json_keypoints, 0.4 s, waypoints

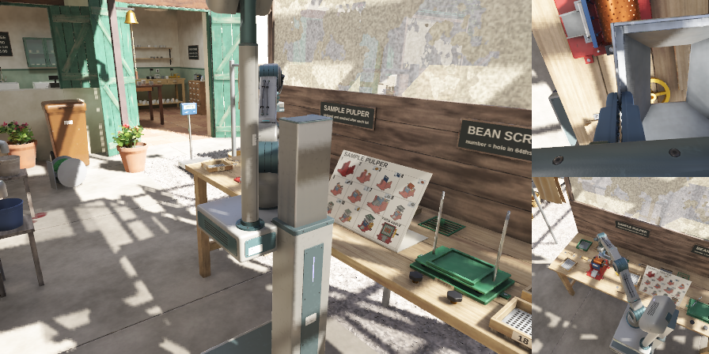R 563 -390 315, 0 1 -100, -12 -99 -1, 3. Base. Camera -954 702 652, 78 -54 -31, -57 -82 0
{"arm": {"points": [563.2, -391.0, 434.6, 564.5, -379.2, 314.7, 561.8, -401.6, 314.6]}, "base": [0.0, 0.0, 0.000]}

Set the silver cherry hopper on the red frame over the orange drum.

{"arm": {"points": [648.7, -372.4, 388.4, 649.5, -362.3, 268.5, 649.7, -382.3, 268.4]}}
